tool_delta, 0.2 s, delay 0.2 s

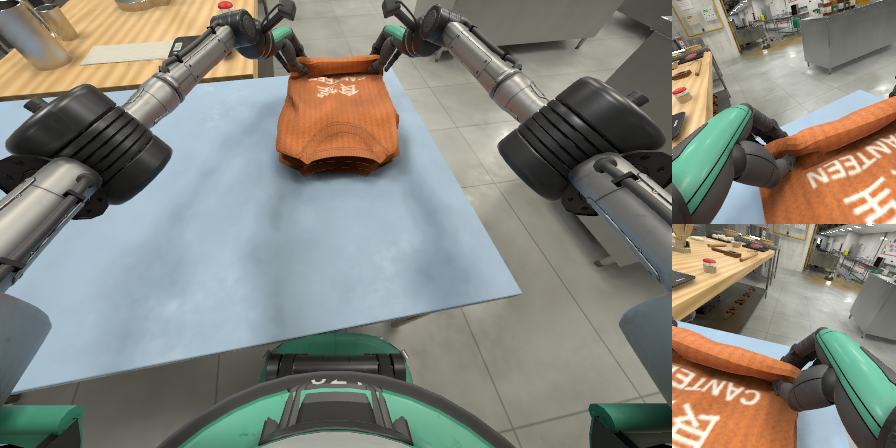R 96 310 662, -46 86 23, 0 -26 97, 3, tips 16 41 123, 20 59 126, 4 58 125, -12 54 122, -27 55 109. L -86 313 659, 45 86 23, 0 26 -97, 3, tips 16 -42 122, 21 -60 126, 4 -60 124, -13 -56 122, -28 -57 109. Base. Head 0 48. Camera 1205, 0 87 50, 100 0 0

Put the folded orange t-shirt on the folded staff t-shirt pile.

R499505501494500497503t499494501i500500499m500501500r500506500l500506500 L500495501506501503497t500492497i500509497m500503499r500500499l500498500 B500500500
